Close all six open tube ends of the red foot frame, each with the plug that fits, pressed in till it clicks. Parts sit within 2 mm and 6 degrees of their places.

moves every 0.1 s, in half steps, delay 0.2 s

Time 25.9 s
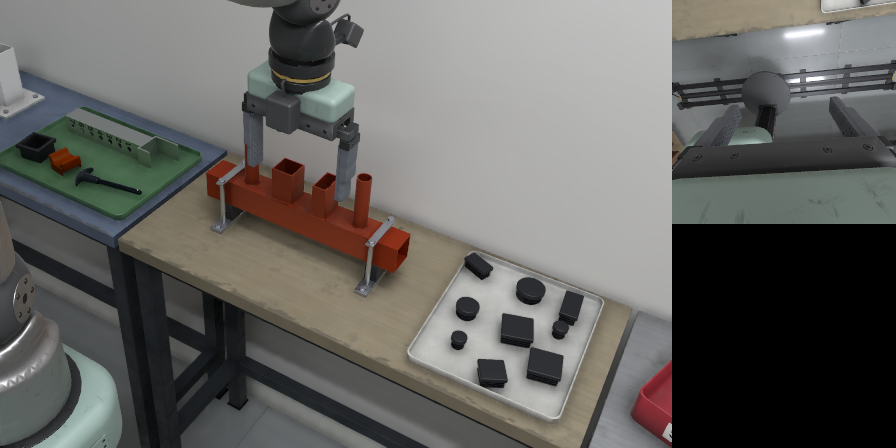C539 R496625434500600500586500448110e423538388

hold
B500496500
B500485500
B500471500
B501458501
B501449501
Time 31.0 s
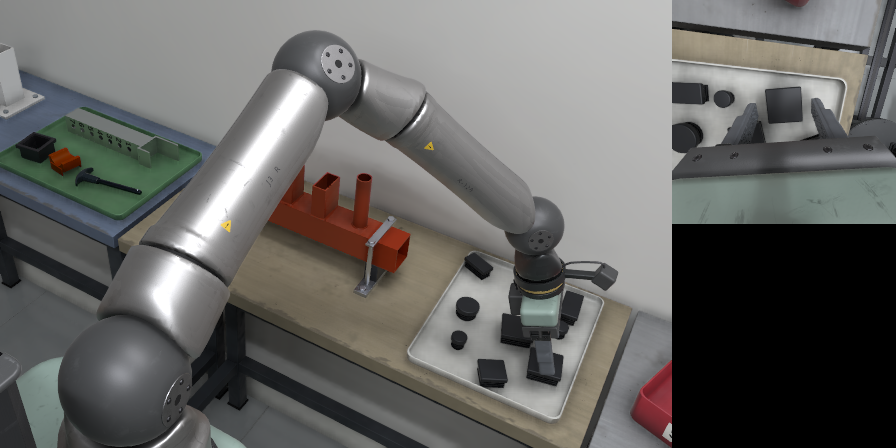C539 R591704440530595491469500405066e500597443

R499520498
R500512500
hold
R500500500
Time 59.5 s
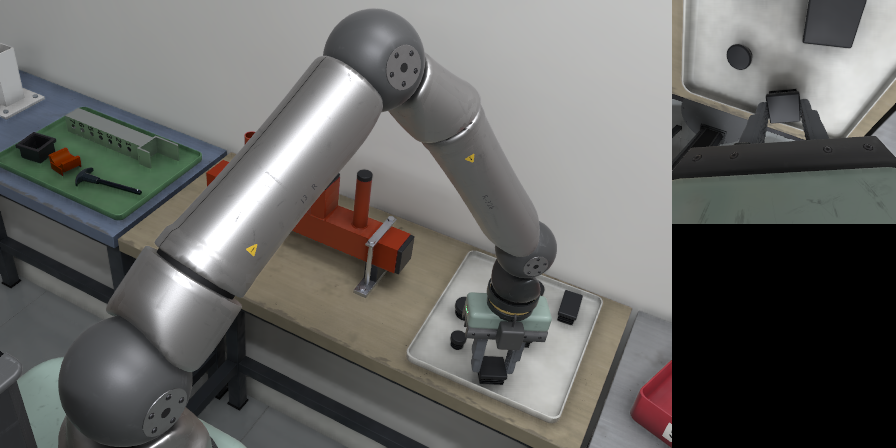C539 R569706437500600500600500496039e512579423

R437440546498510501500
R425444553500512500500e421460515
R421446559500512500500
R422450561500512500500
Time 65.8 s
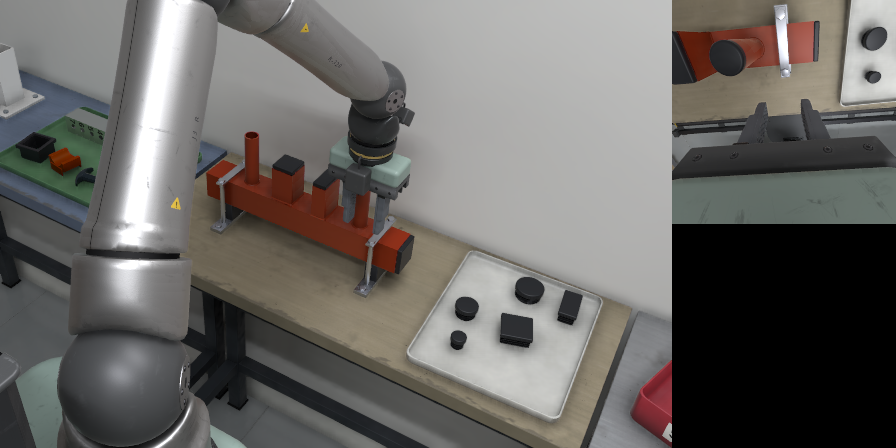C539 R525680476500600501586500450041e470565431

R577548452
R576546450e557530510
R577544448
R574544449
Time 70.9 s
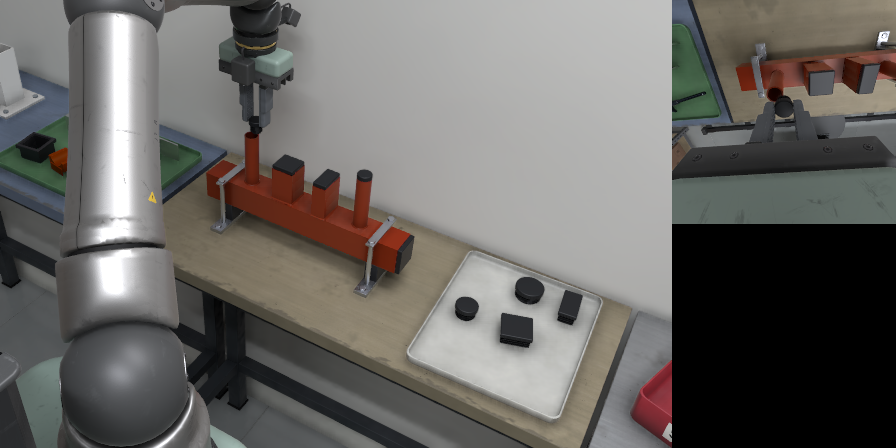C539 R476660524500600499586500450022e447579442

hold
hold
R502508499
R502514499
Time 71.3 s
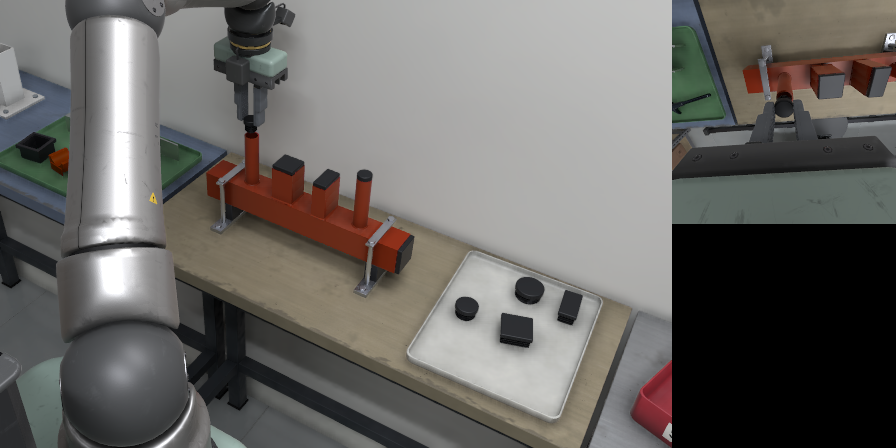C539 R475661525500600500586500450022e447579442

R502520499
R500522500
R500524500
R500524500
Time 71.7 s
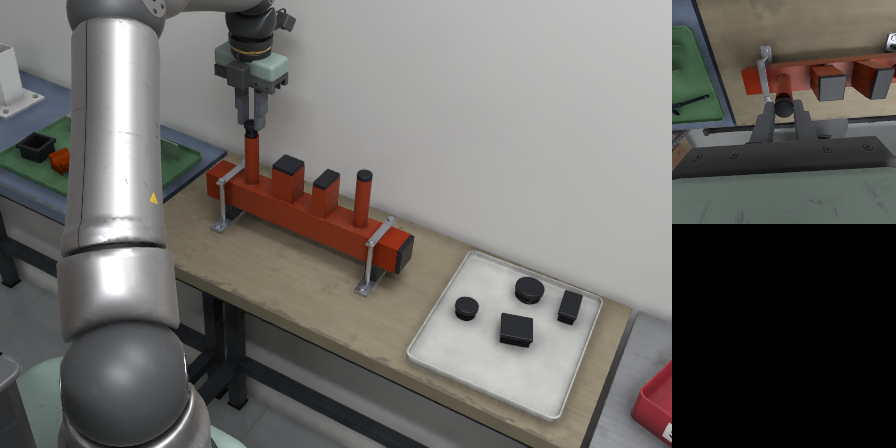C539 R475664525500600500586500450022e447580443

R500528500e493514508
R500538500
R500540500
hold
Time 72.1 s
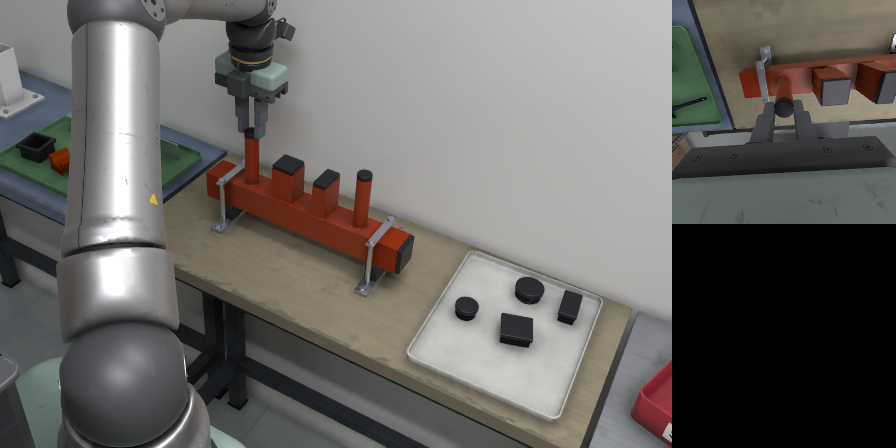C539 R475667525500600501586501450022e446582444

hold
R500516500
R500498500
R502494499
hold
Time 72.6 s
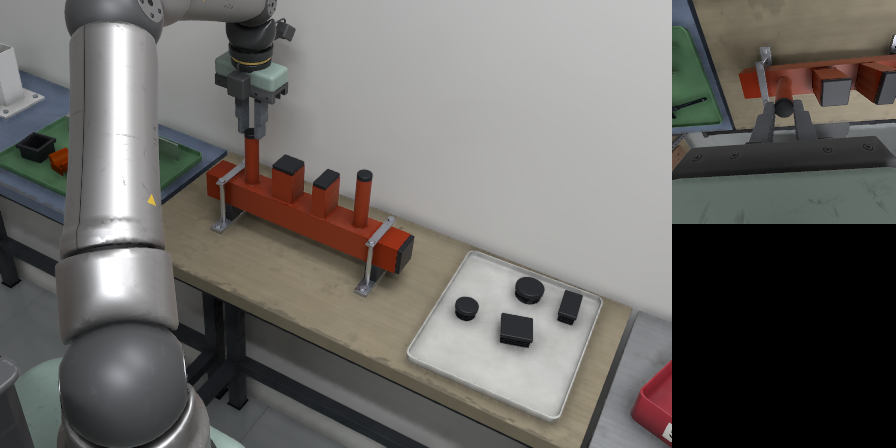C539 R475667525500600500586500450022e446582444

hold
R500492500500500500517
hold
hold
R499502498
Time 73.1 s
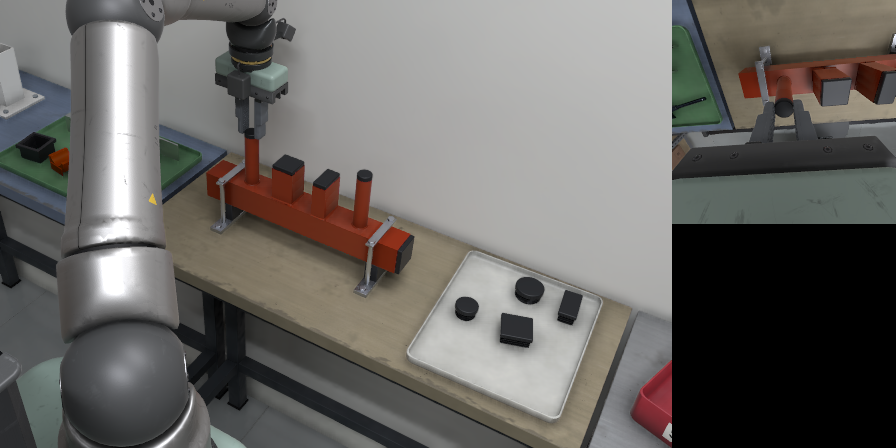C539 R475666525500600500586500450039e446581443

hold
hold
hold
R505488496
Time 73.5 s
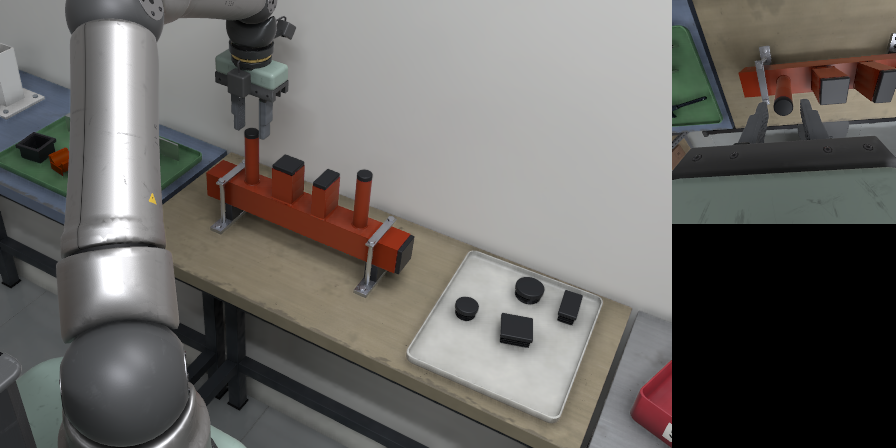C539 R475666525500600500586500450039e446581443

R514476487502498499527
R532476468504496498500
R547484448504494498500
R559496436505494498500
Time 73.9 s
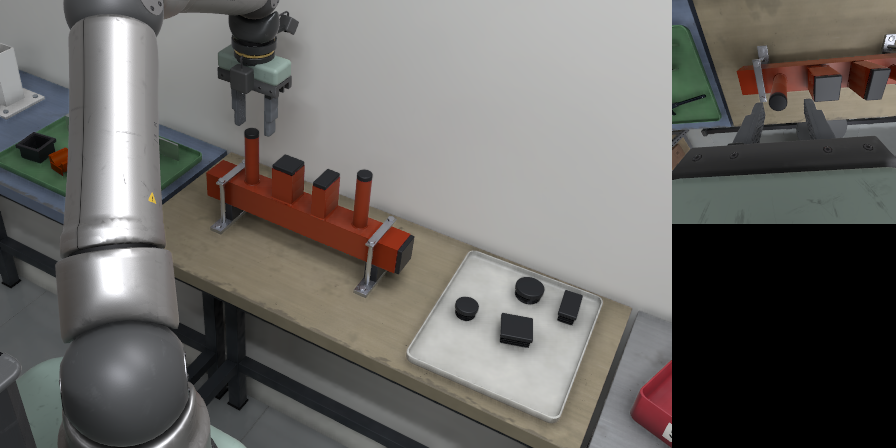C539 R478663521500600501587500451066e447576440

R567506429505494498500
R570514427505494498500e519460465
R571520429505494498500e522468470
R574524434505494498500e531474477
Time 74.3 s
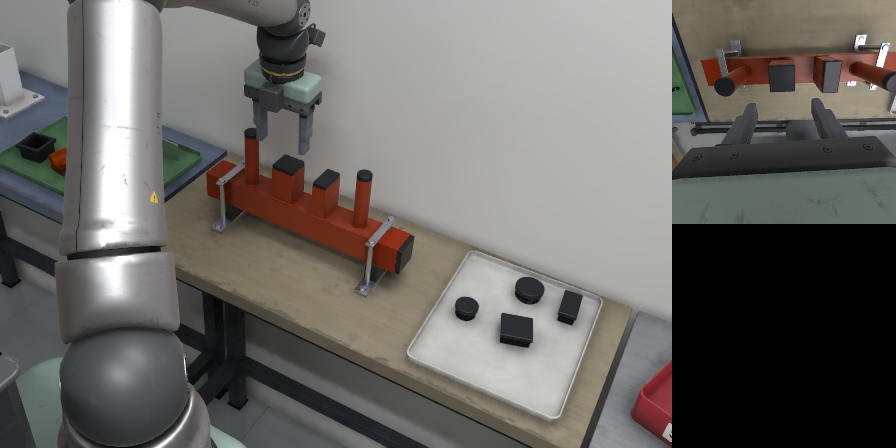C539 R492663506502600506589501455066e451566432

R578528439505494498500
R578536445505494498500
R581540451505494498500
R584540458507494497500
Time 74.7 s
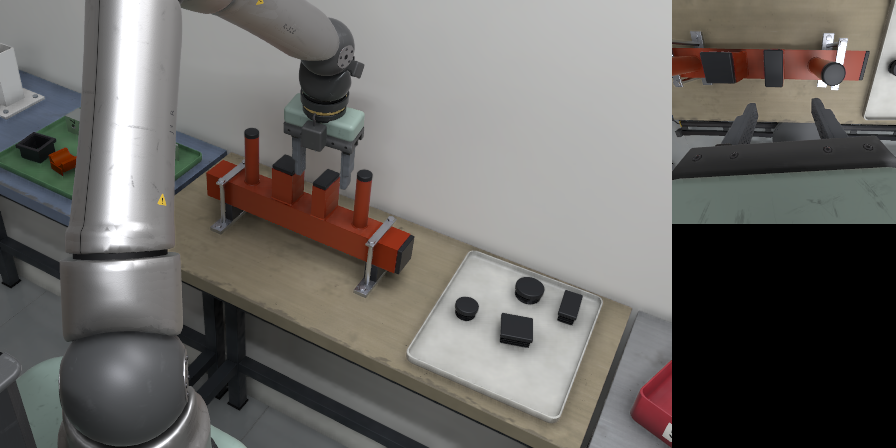C539 R509670492503599511592502460066e460561428

R586538462507494497500
R588536461505494498500
R588536461505494498500e563516503
R588536461507494497500
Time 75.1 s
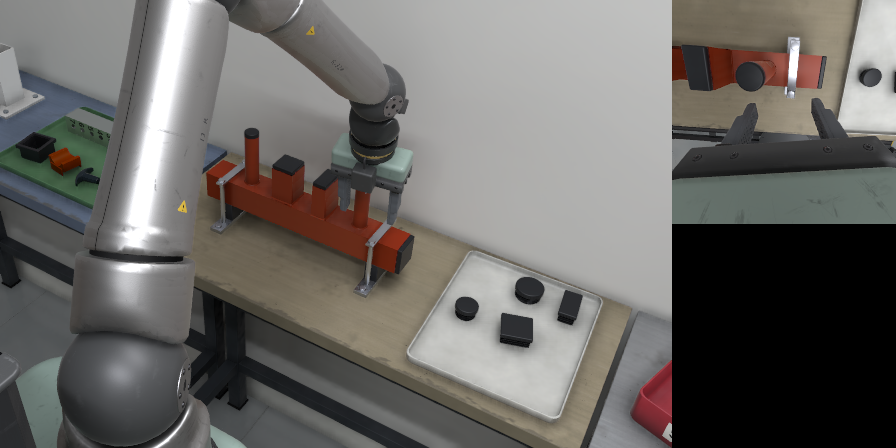C539 R528678483504599516593501464066e474563428

R588534463507492497500
R590534462505492498500
R589532464505494498500
R589534464507494497500
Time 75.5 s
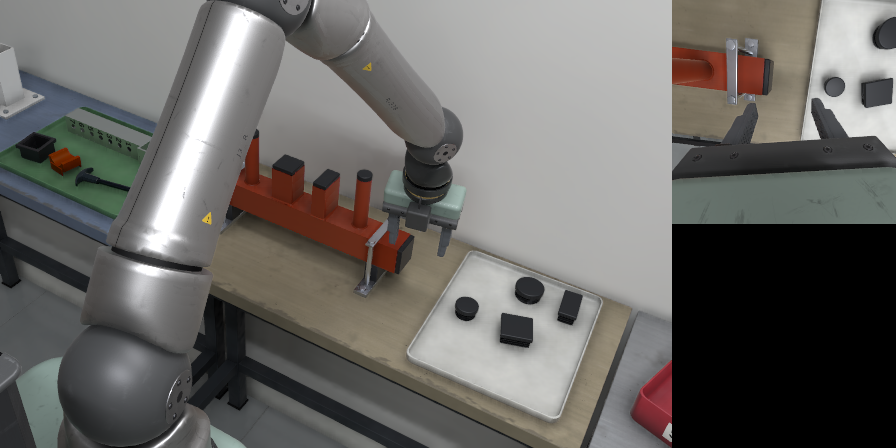C539 R548686474505598520595501470066e489567426

R589534464507494497500
R588536463505494498500e573534483
R585536464505494498500e571538482
R579536467507494497500e567538479
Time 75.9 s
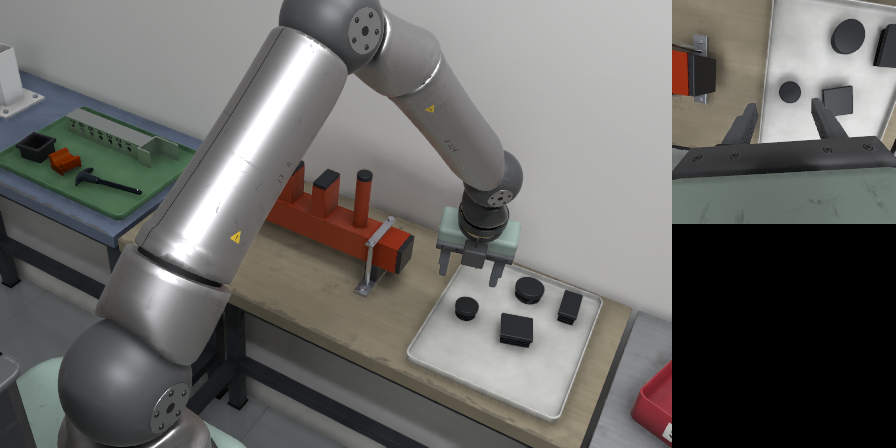C539 R567694466506597525597501474066e506574422

R570534471507496497500
R550530480504496498500
R530524489502498499500
R514514496502500499500
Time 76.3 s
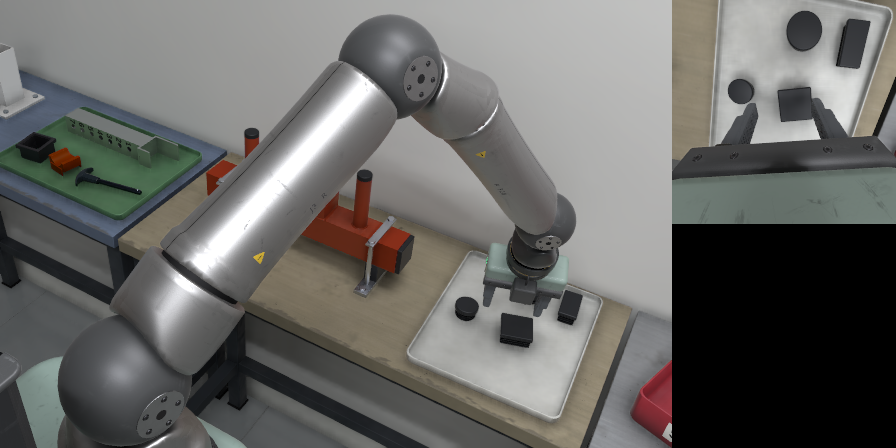C539 R582701460506595529598500478066e519582418

hold
hold
R498512501
R497526499
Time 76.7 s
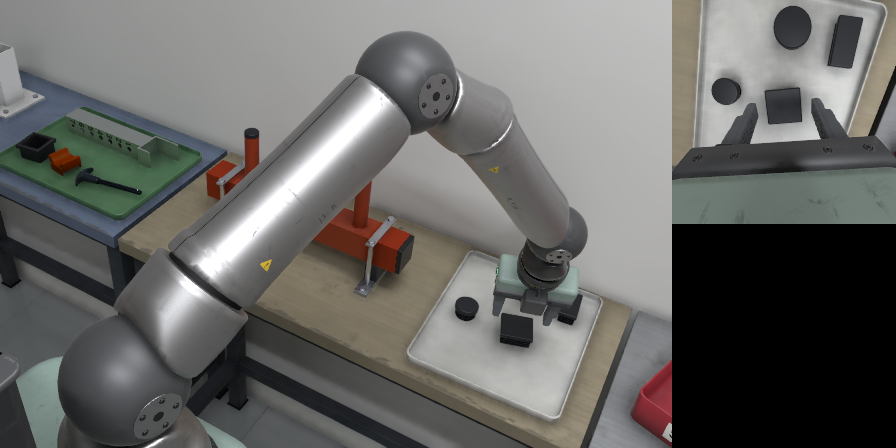C539 R584703459507595530598500478066e521583418

R499528498
R500520500
R500512500
hold
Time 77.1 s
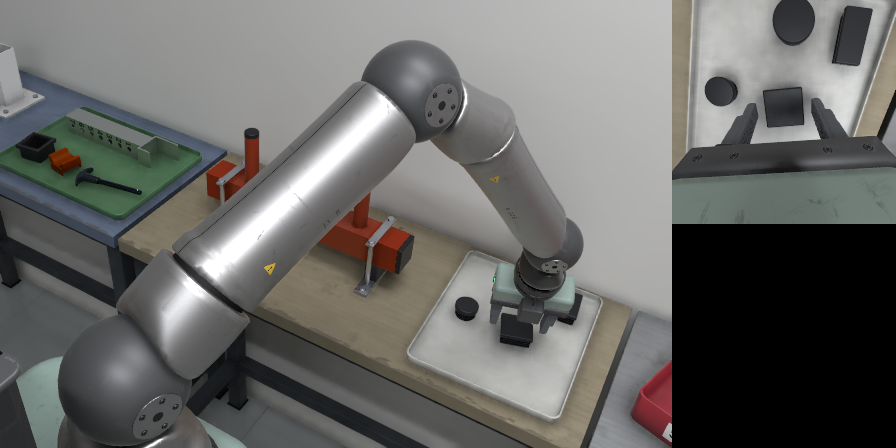C539 R584708459507595530598500478066e523586418

hold
R499500503500498500471
hold
R500500500500500500500
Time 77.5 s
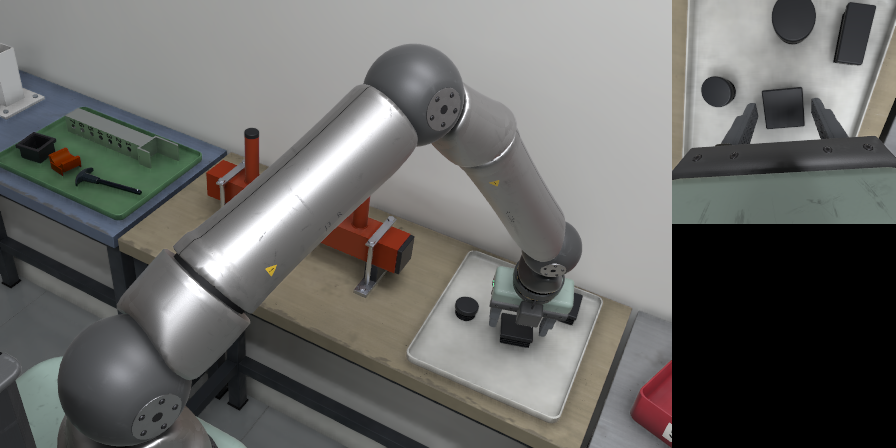C539 R584709459507595530598500479049e524587418

hold
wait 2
R497488499497498497500
R495476498491494495500
R483462497484490494500
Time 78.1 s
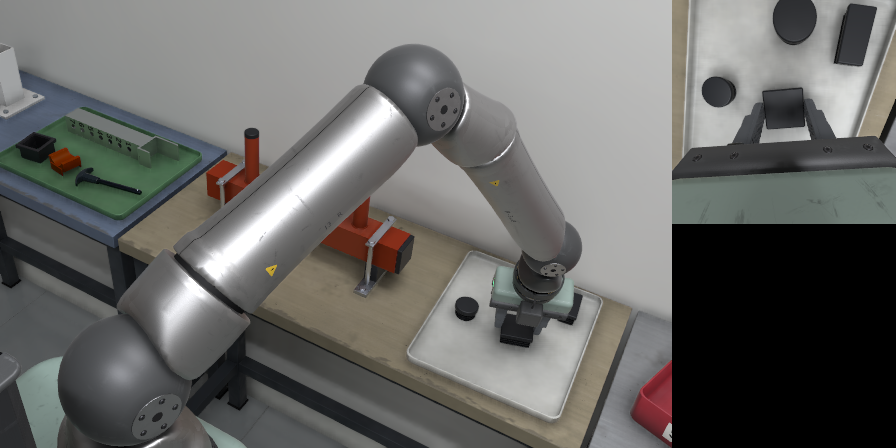C539 R584709459507595530598500479049e523586418

R472456495479488492500
R453456497475486489500
R439462497473484488500
R430472496473482488500
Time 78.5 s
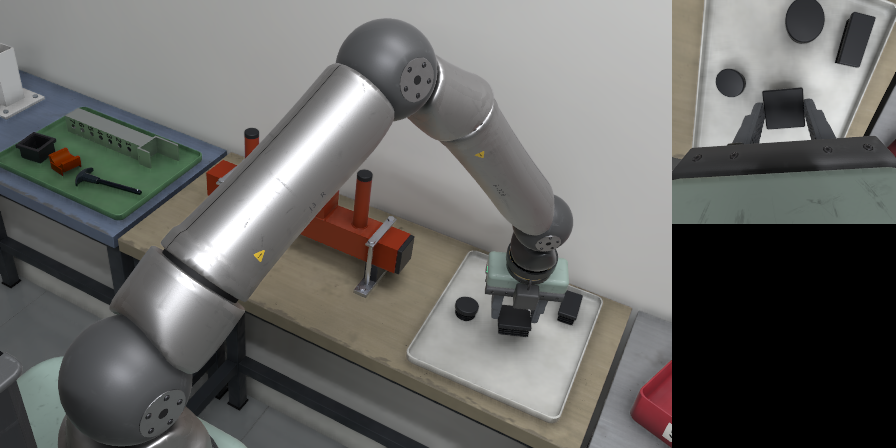C539 R579700459510598518599492487049e510579425

R426482496473482488500
R427490498473484488500e400496547
R426496500471484489500
R426500500471482489500
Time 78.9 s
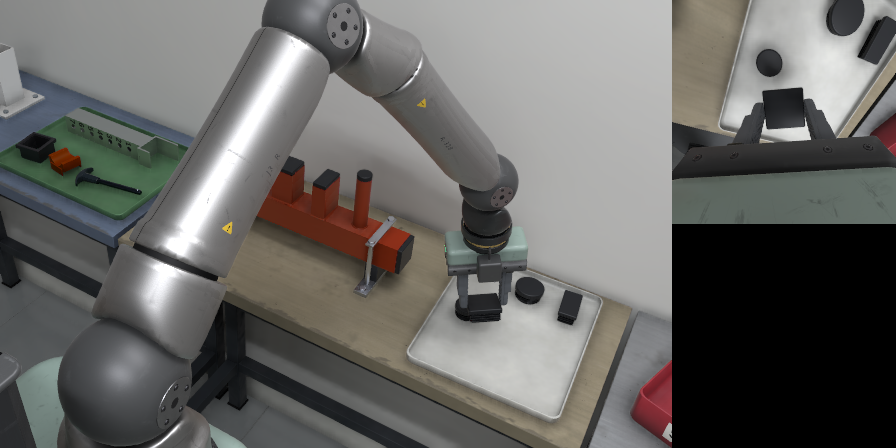C539 R563695458518598500598482503049e490575433

R426502500472482486500
R426504502472482486500
R426504502473482488500
R435504501475484489500
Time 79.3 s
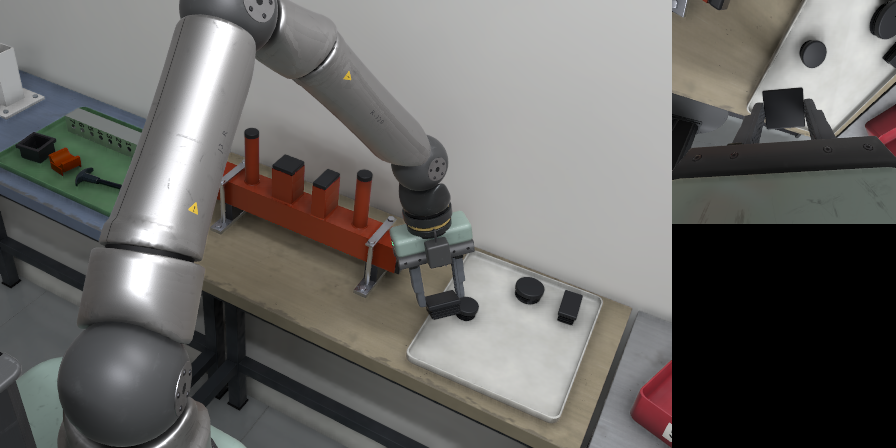C539 R547695458528594483595475521049e468578442

R442502502478488490500
R454502501482490493500
R471500500488492497500
R487500499495496498500
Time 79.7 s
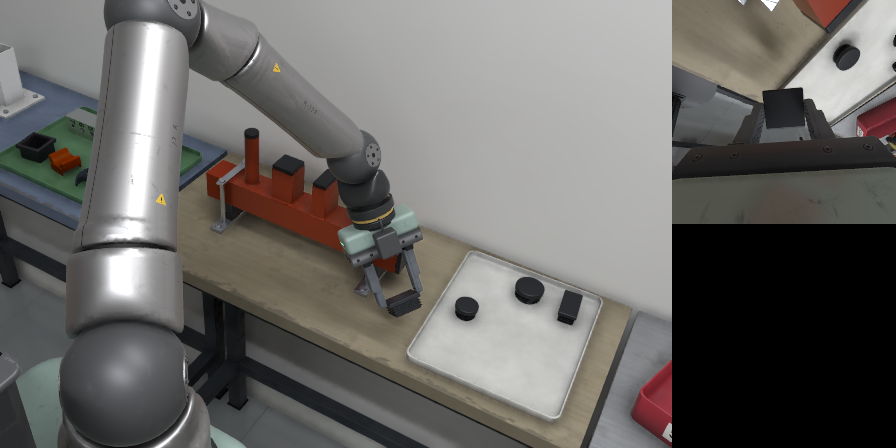C539 R533695459538588470589473536049e451583445

hold
hold
hold
B500504500
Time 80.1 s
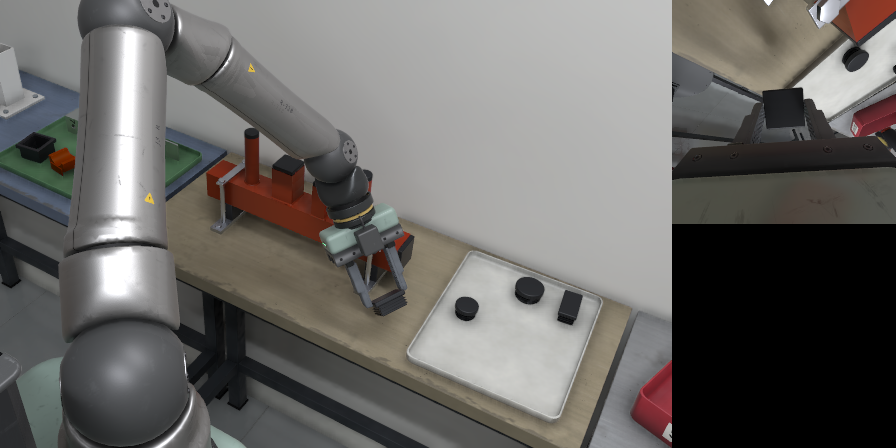C539 R530695459540586468588473539049e448584446

B500513500
B499525500
B499537500
B500548500
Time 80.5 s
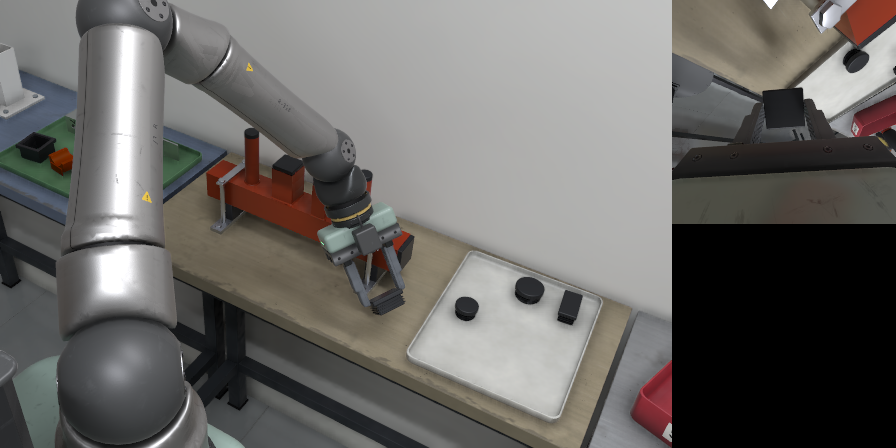C539 R527695460540586468588474539049e444584448

B500556499
B500561499
B499562499
B499561500
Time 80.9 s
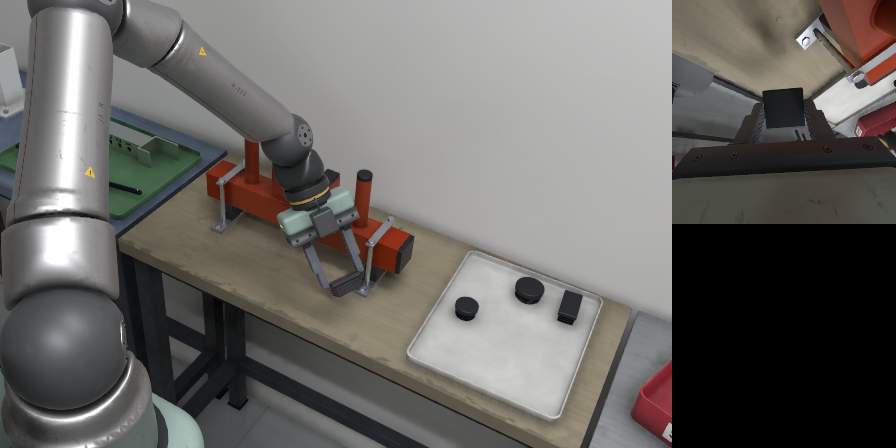C539 R508695471540586468588474539049e423584460

B500556500
B499549500
B499540500
B500530500
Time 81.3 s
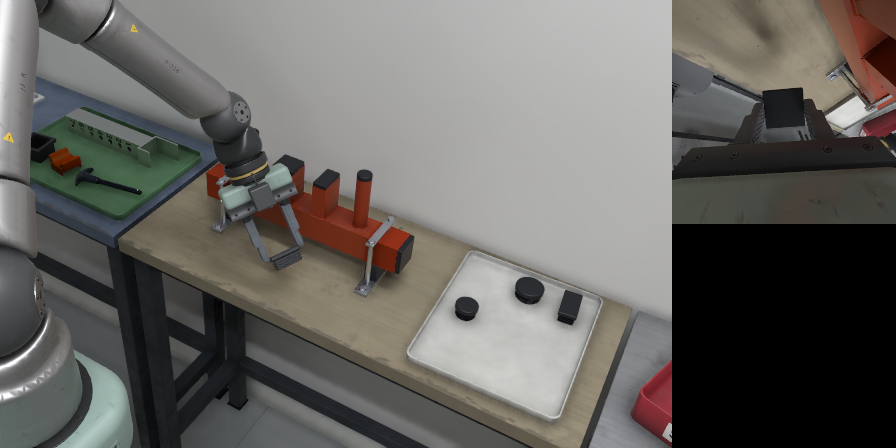C539 R486695485540586468588473539049e401584473

B500517499
hold
hold
hold
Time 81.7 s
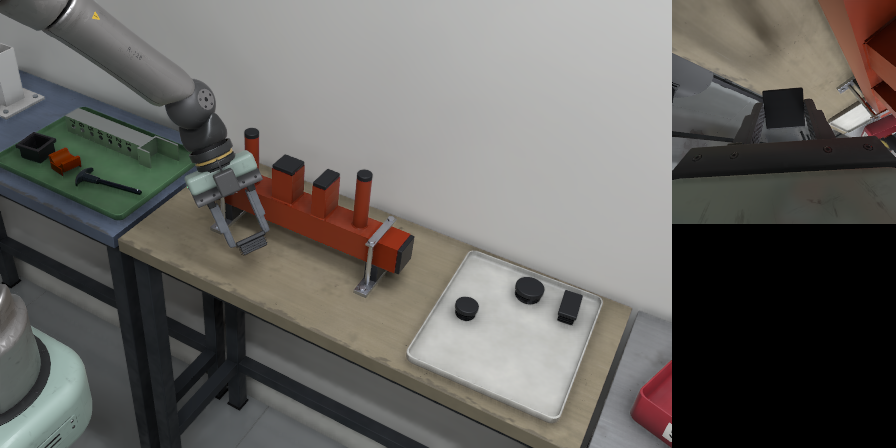C539 R476695490540586468588473539049e394584477

hold
hold
R490500507497498497500
R475498513491494495500
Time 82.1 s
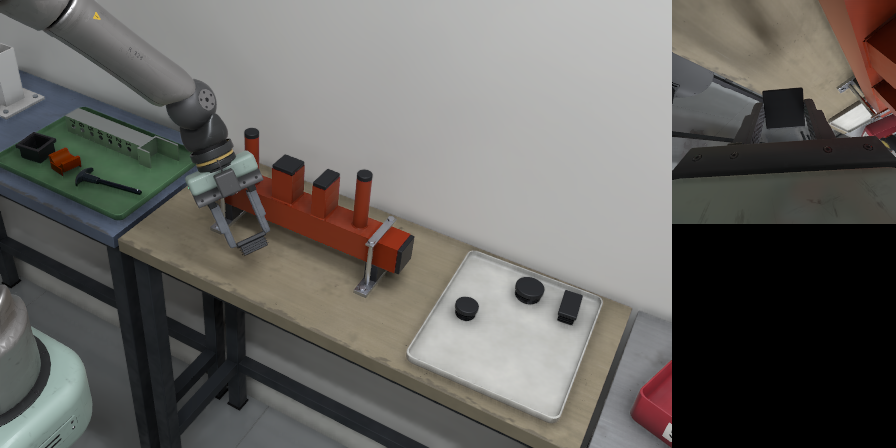C539 R477695490540586468588474539049e395584477

R460496524484490494500
R450492535479488492500
R439490545475486489500
R435488551475482487500
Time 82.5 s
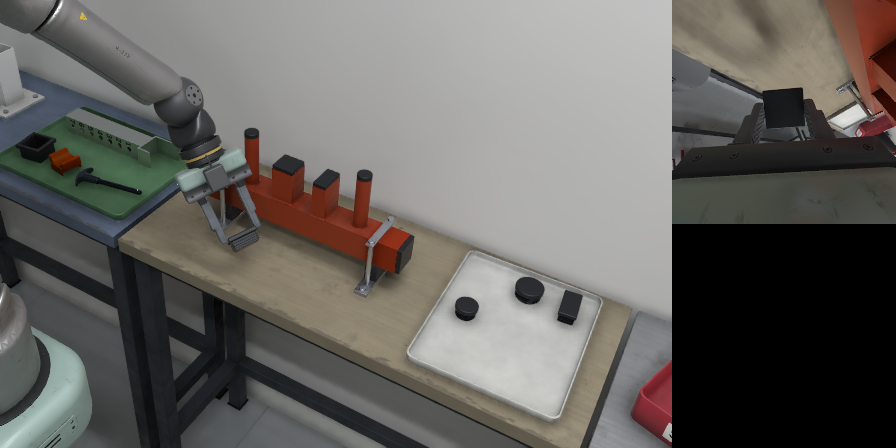C539 R470695494545581463585474546049e385589478

R433486552475482487500e437550502
R434486554473482488500e444552501
R436488557473482488500e456554504
R442492561473484488500e468558508
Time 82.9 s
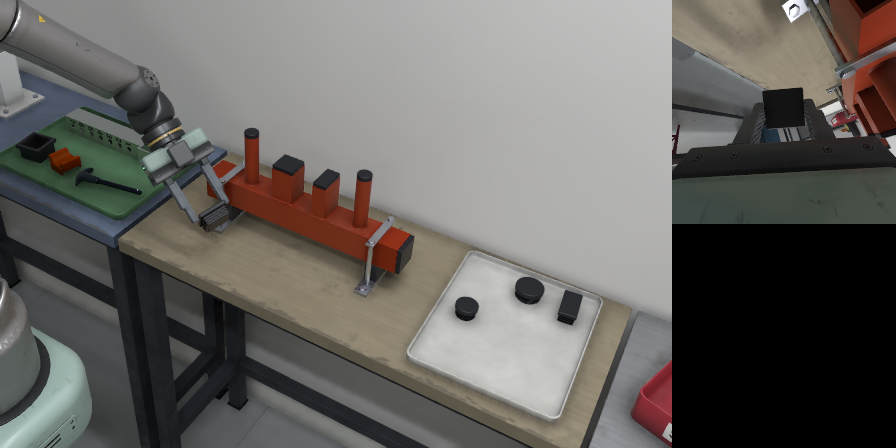C539 R456692505557569455576477561049e371599479

R451500566473484488500
R461508574473482488500
R484516577473482488500
R507526578475482487500
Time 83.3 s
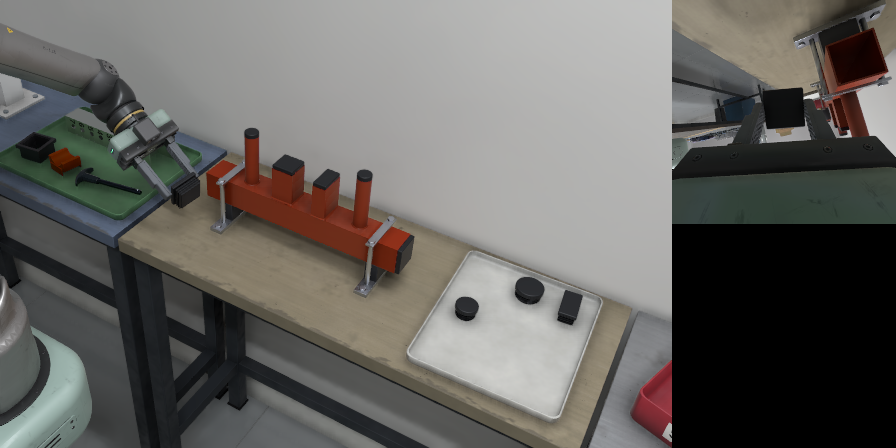C539 R443691519569553450565485574049e368614482

R525530570475484489500
R532530558478486490500
R534522537484488494500
R530512517489492496500
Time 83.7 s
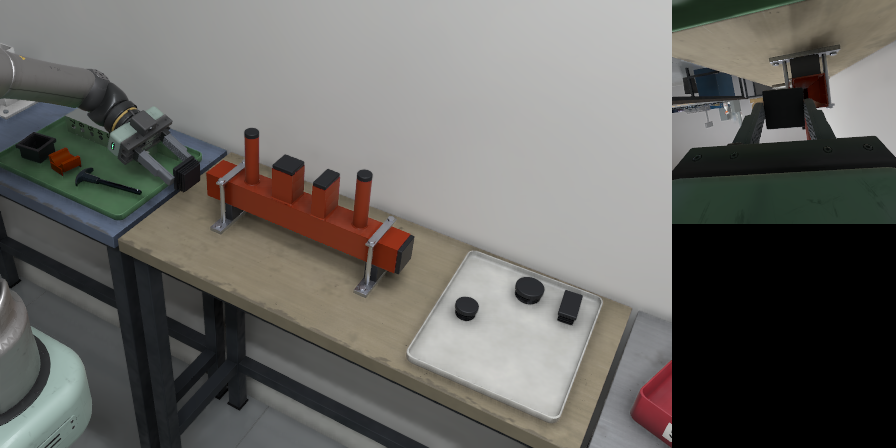C539 R445696536579536450555496584049e379635488

R518504505
R507502501499498498500
hold
R500500500
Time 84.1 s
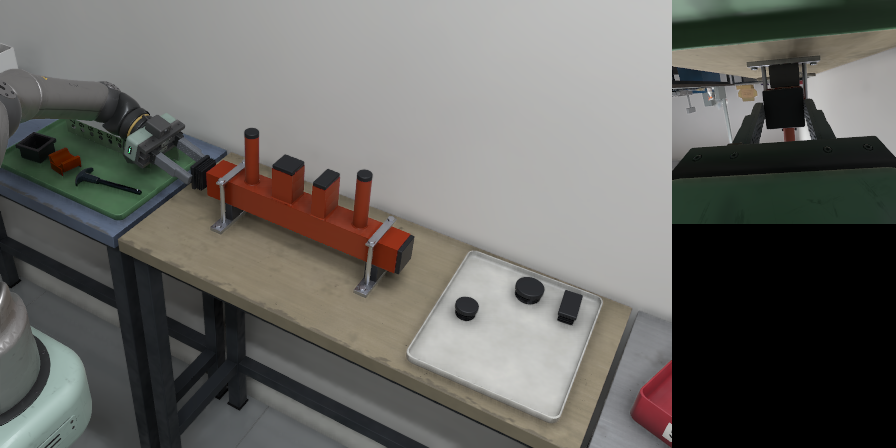C539 R450698539582531452551500586049e382640489

hold
hold
R502500499
R504500498
hold
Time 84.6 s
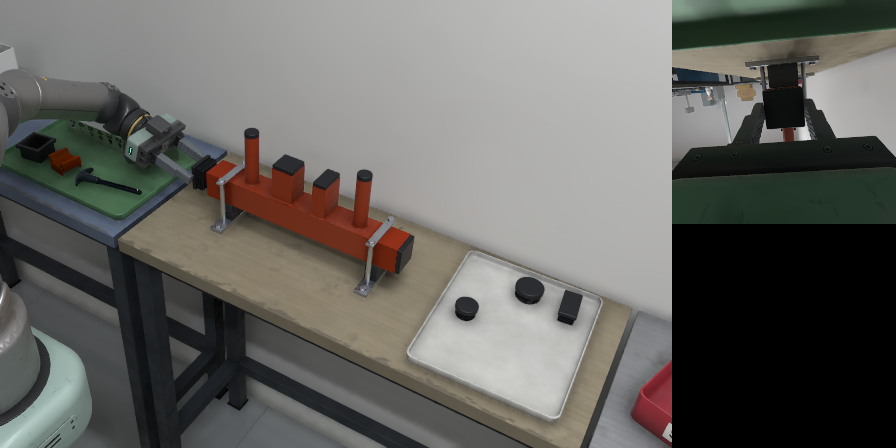C539 R450698539583530452550500587049e382640489

hold
hold
R506498495
R514498492
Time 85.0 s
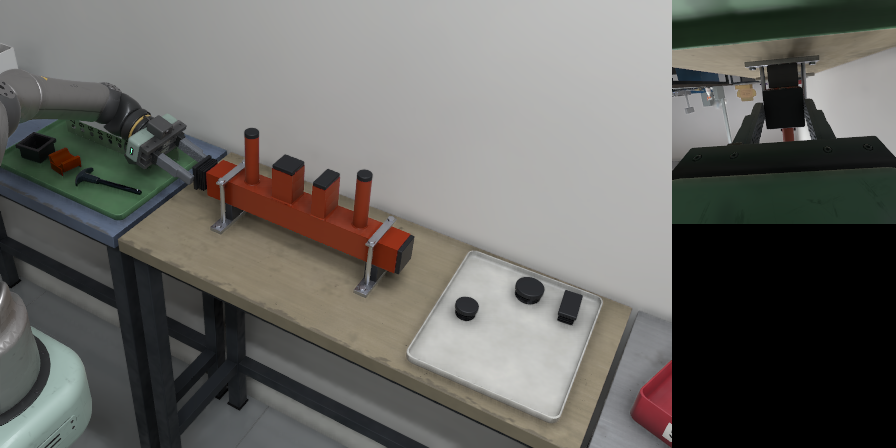C539 R450698539583530452550500587049e382640489

R517500490
R519500489
R521498488
R522498486
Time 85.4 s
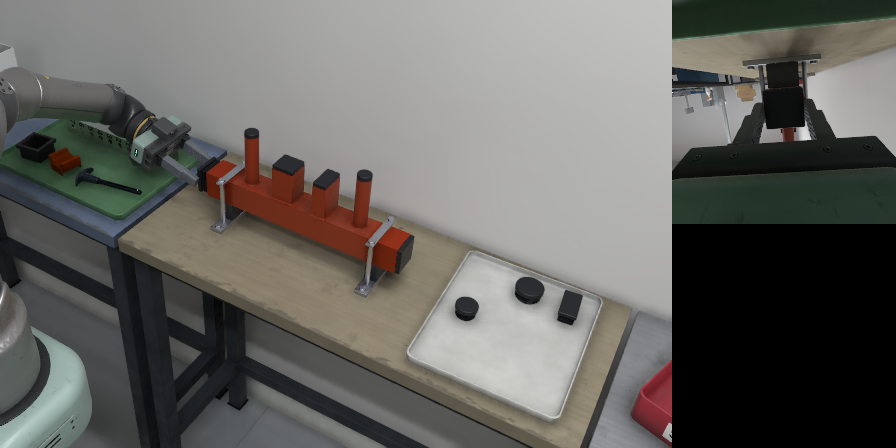C539 R454698537582531452550500587049e382638489

R528498483e496496500
R540498478
R541498475
hold
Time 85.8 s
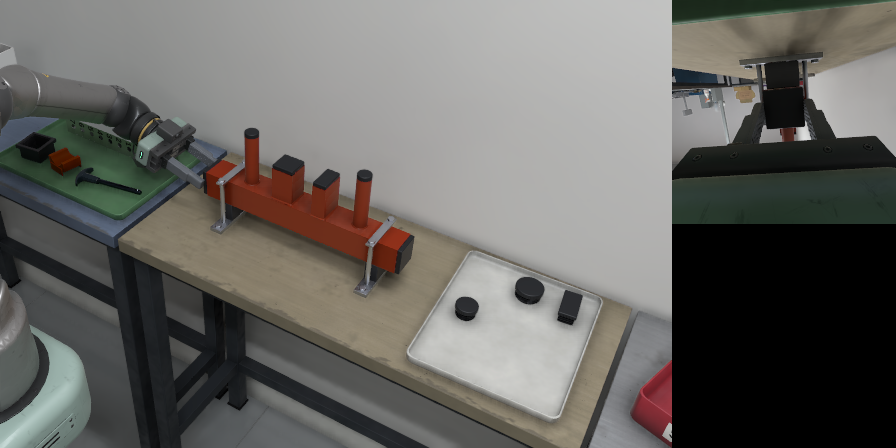C539 R456698536583532454549500587049e380636488

R538498477
hold
R534498478
R517498488
R497498499
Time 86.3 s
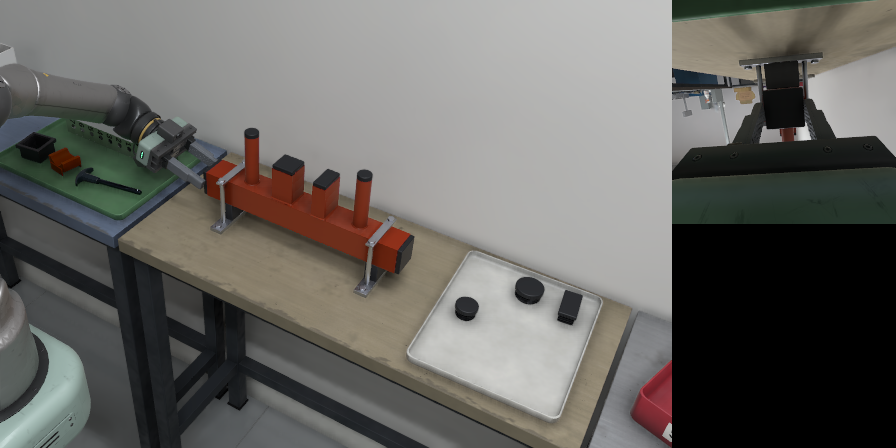C539 R456698536582532453549500587049e380636488

R496498500
R497498499
hold
hold
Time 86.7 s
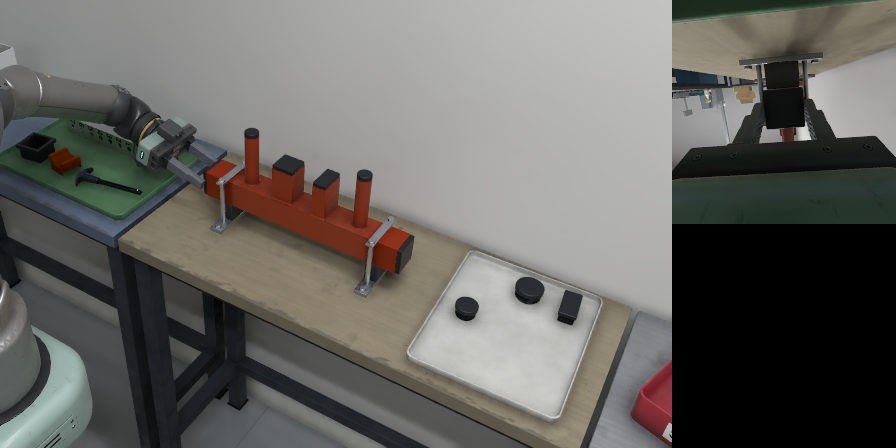C539 R456698536582532453550500587049e381637488

R497498499497502499516
hold
hold
hold
hold
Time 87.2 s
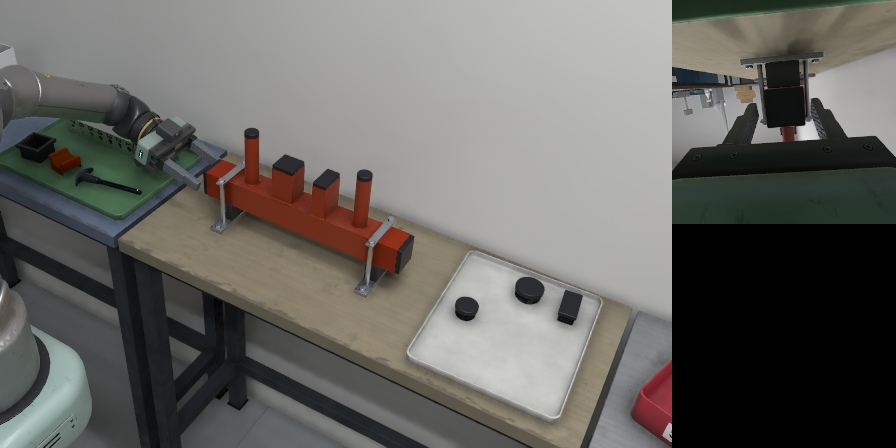C539 R455698536582531453550500587065e381637488

hold
R487500506502500504500
R476496511506500508500
R467478504509500516500
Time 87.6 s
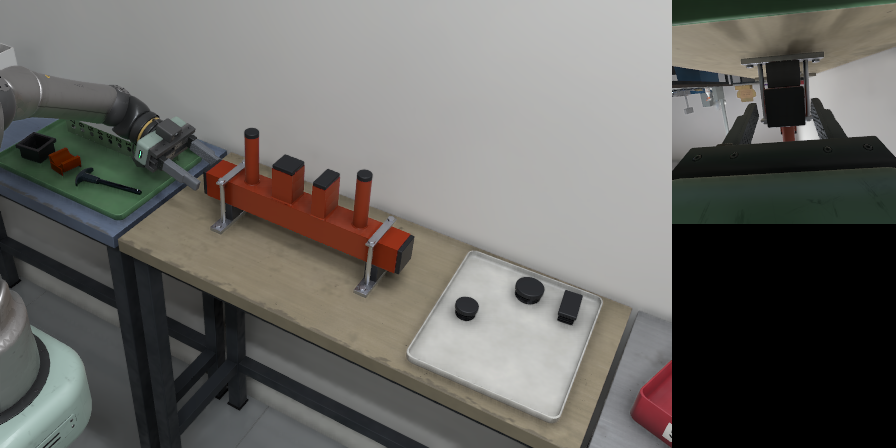C539 R454698536582532452550501587065e381637488

R465462491512500523500
R468450482513500525500
R477448478512500523500
R486458484510500517500
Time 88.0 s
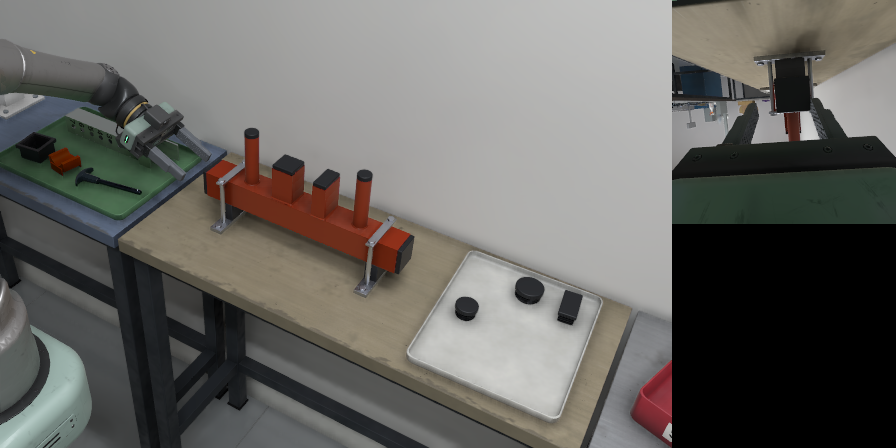C539 R447691535576548456550500587065e375620486

R493470494508500512500e494456487
R497486499
R500494500501502502500
hold
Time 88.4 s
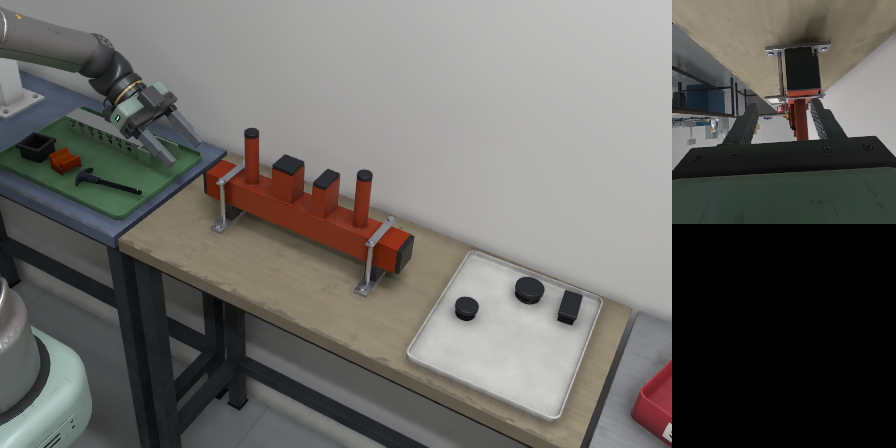C539 R445684533571557459550500587065e373608483

hold
hold
hold
hold
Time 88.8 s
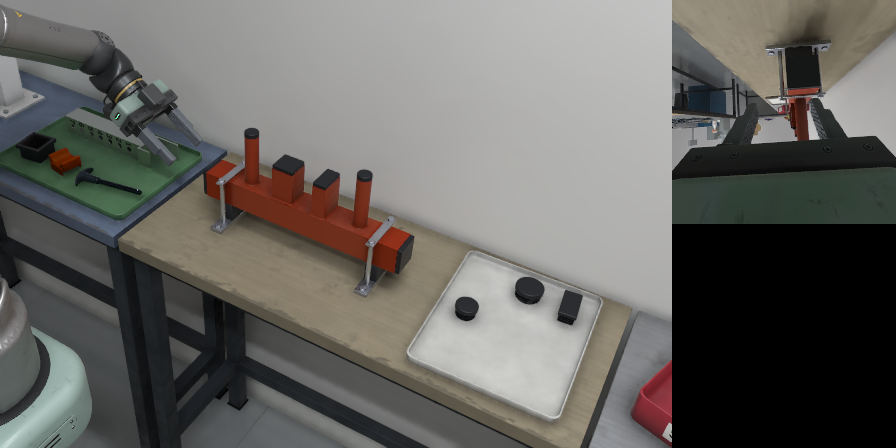C539 R445684533571557459550500586065e374608483

hold
hold
hold
hold
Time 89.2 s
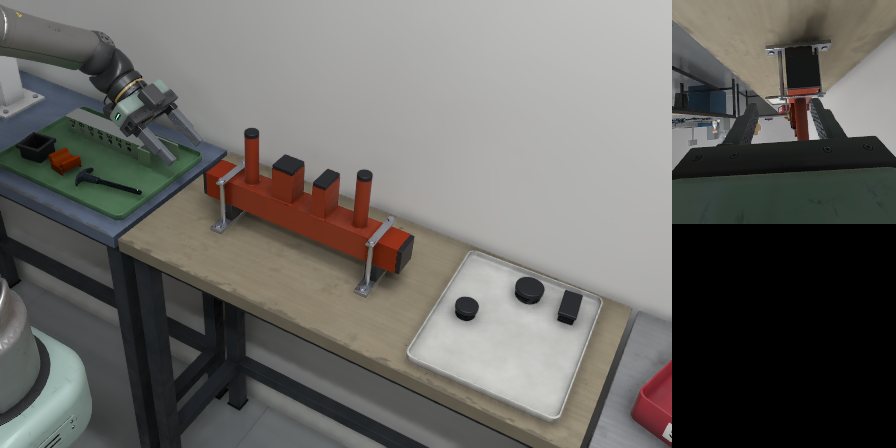C539 R445684533571557459550500586065e374608483

hold
hold
hold
hold
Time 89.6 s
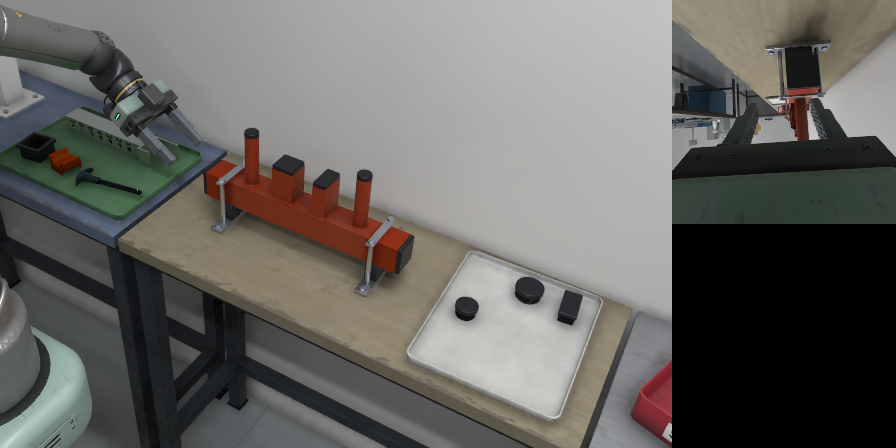C539 R445684533571557459550500586065e374608483

done
